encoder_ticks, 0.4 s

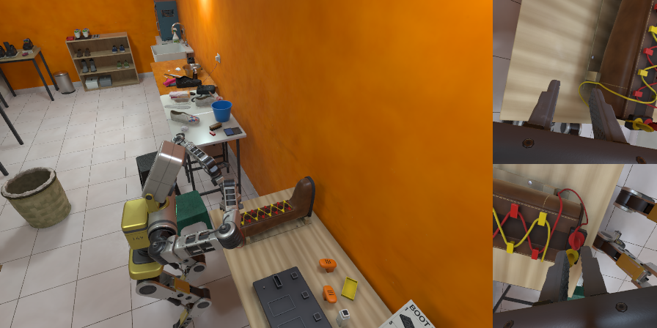R joints 112 18 -95 102 -70 88 136, 375 -11 216, 0 0 -100, -80 -60 0, 16. L joints 116 70 -106 134 -92 65 77, 391 192 193, 39 -27 -88, 12 -93 34, 36. Torso joints 331. Base. Camera 240 -953 1286, 18 77 -61, 97 -24 -1
3317,2249,968,3205,1257,3047,3591,16,3369,2845,838,3574,996,2788,2924,36,331,0,0,2048

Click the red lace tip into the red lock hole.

3298,2248,951,3220,1231,3024,3600,16,3369,2845,838,3574,996,2788,2924,36,331,0,0,2048
